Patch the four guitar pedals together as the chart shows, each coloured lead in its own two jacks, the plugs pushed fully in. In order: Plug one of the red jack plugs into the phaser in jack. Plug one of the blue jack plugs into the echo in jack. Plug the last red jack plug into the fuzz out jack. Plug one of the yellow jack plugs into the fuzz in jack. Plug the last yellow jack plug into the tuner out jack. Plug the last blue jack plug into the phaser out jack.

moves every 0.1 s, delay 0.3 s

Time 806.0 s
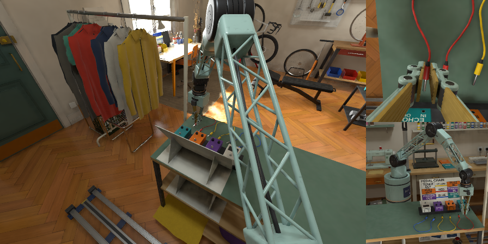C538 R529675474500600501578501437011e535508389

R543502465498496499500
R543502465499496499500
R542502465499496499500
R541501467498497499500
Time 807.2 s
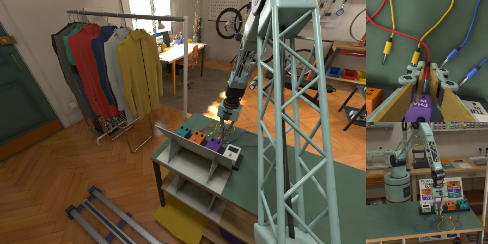C538 R567677439500600501584501446011e560493376

hold
R498500497
R496499494
R495499492
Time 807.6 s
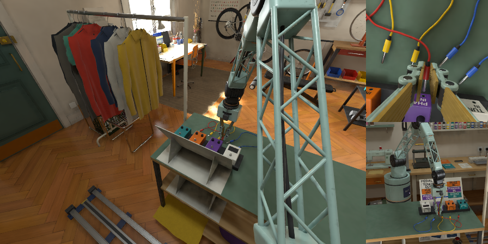C538 R567677439500600500584500446011e559493376

R495500491
R494500490
R494500489
R493500489499500500500
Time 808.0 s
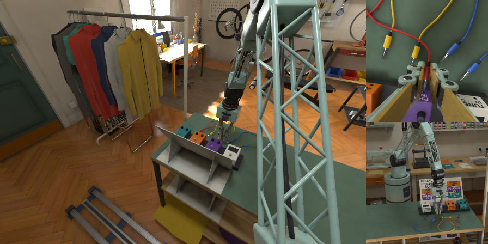C538 R565677436500600500584500446011e558491375

R493500488
R492500488
R492500487
R494500490
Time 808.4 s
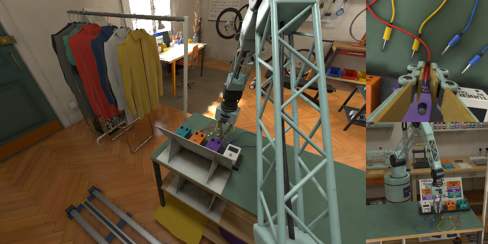C538 R563677432501600501584500446011e557490374

R497500495
R499500498
R501500501
hold
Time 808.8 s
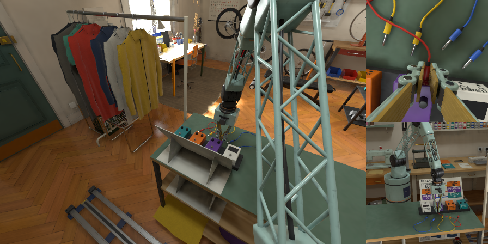C538 R561677430501600501584500446011e555489373

hold
R500499501
hold
R500499501500500500515
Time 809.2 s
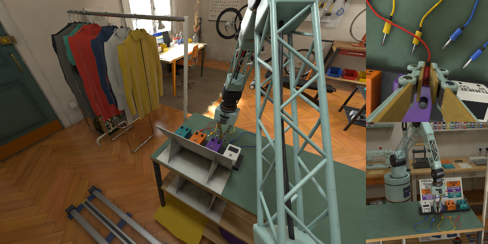C538 R562677430500600499584500446011e556490374

R500499501500500500513
hold
hold
R501499500
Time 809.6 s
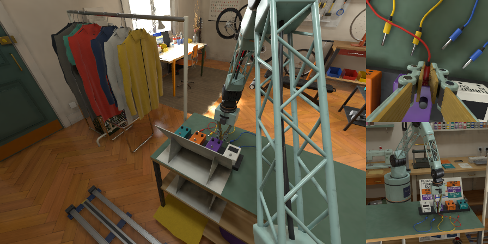C538 R562677431500600500584500446015e556489374

R501492500
R503483501500501500500
R509480504500507500500
R517484507500513500500
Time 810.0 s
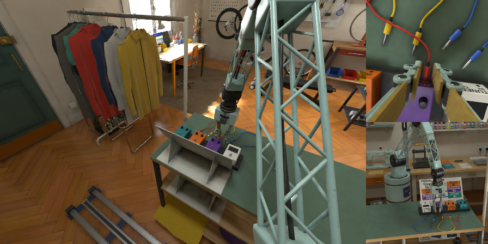C538 R562676430500600500584500446024e556489373

R523492510500517500500
R525497511500518500500
R526501512500519500500
R527503512500518500500
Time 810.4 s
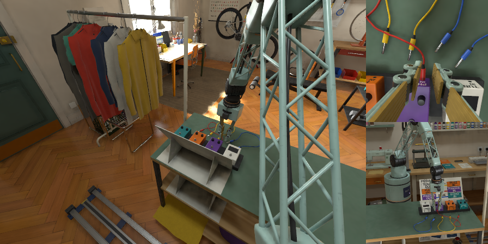C538 R568669433500600500575500434025e559486369

R526505511500518500500
R524510511500517499500
R519513508500515499500
R513513505501512499500
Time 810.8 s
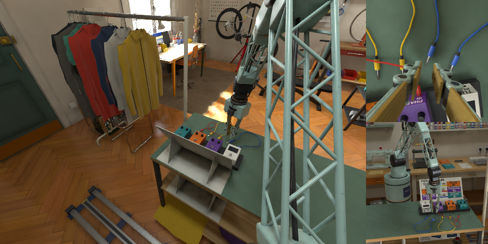C538 R579670438499600500555500417025e567489372

R507508502501507499500
hold
hold
hold
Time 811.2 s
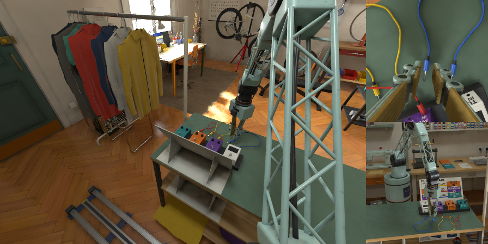C538 R585675440499600499540500408025e571494375

R500508500
R500516500
R500521500
R499520500
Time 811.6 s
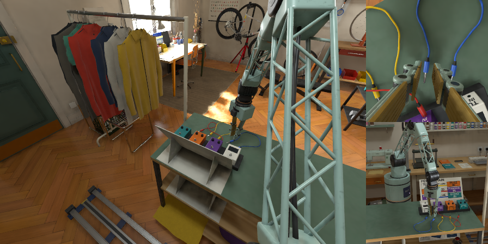C538 R585676440500600500540500408025e571494375

R499516500
R500513501
hold
R500502500
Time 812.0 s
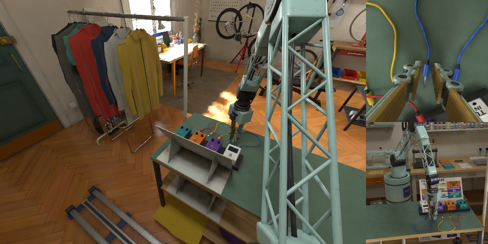C538 R584684440500600499540500408025e571499380

hold
R500500500500500500476
R500500500
hold
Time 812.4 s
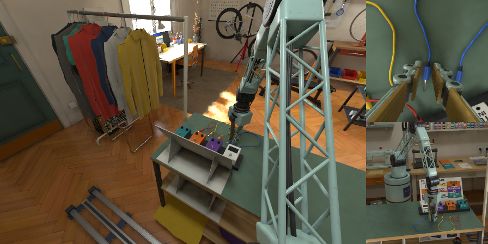C538 R585685440500600500540500408025e572500381

hold
hold
hold
hold
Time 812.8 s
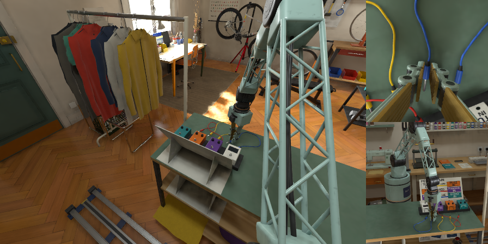C538 R585685440500600500540500408012e572500380

hold
R500491500
R500480500
R499468500
R496464502500498500500
R480472510499494500500
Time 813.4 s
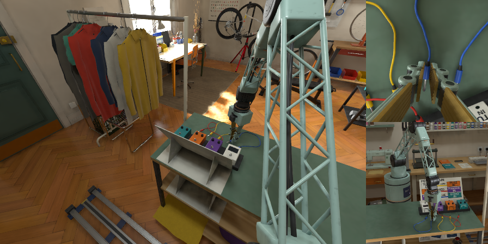C538 R585682440500600500540500408011e571498379

R464485518499489500500
R453497523499486499500
R451500524500486500500
R451501524501486501500
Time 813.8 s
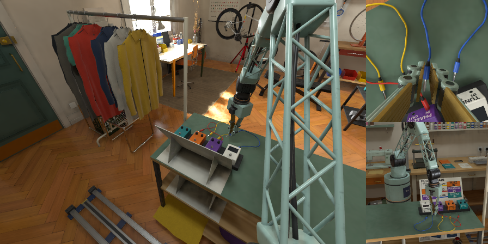C538 R577671444500600500547500412011e565491374

R451501524501486501500
R451500523501486501500
R450500524501486501500
R451501524501486502500
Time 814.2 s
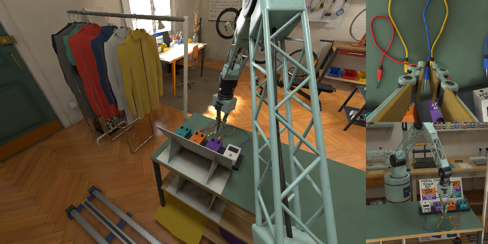C538 R557671454501600499564498423011e552495379

R451501524501486502500
R452500523501487502500
R454502522501489501500
R463508515501493501500
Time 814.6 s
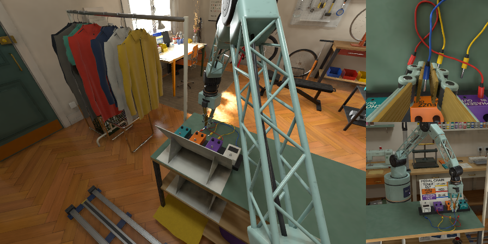C538 R537670464501600499578498438011e539500384

R473515508
R484517501
R491513497
R497506496
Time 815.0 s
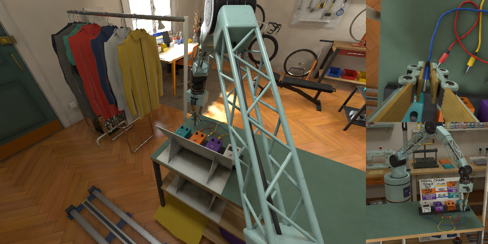C538 R521674471502600499585498447011e530507387

hold
hold
R500500500
R500501499
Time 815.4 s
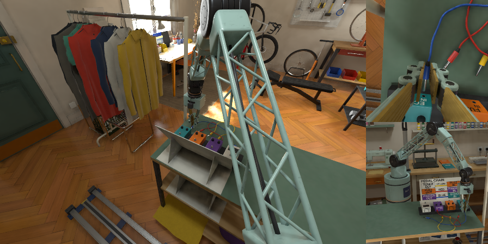C538 R519677470500600500584500446011e528508388

R498501496
R496500493
R495499492
R495499492
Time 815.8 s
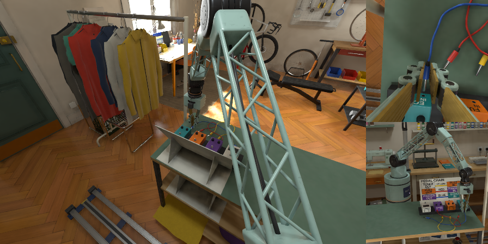C538 R519677469500600500584500446011e528508388

R494500491
R493500489
R493501488
R493501488
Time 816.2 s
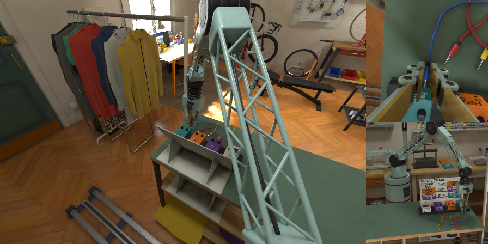C538 R516677466500600500584500446011e527506386

R493501488
R492501487
R494501490
R497501495
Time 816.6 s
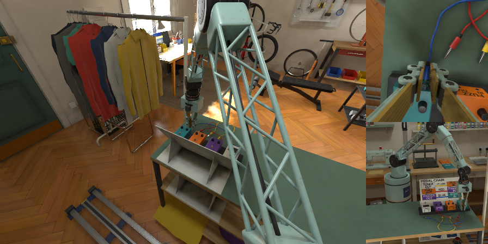C538 R514677462501600501584500446011e525503384

R499501498
R501501501
hold
hold
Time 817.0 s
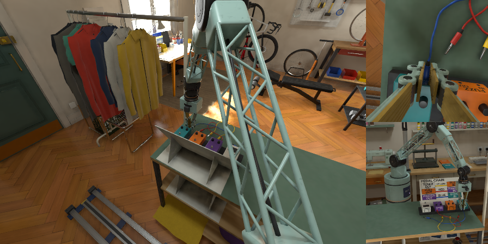C538 R513677461501600500584500446011e524503384

hold
R500500501500500500514
R500500501500500500513
hold
hold
